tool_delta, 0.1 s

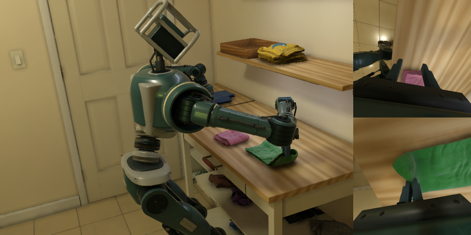R 387 687 1375, 1 100 -7, -36 7 93, 5. L 89 611 1815, 9 100 3, 94 -9 34, 50. Base. Camera 1524, -3 33 94, 100 9 0

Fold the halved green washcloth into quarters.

R500508487506500500495 L500500500 B500500500
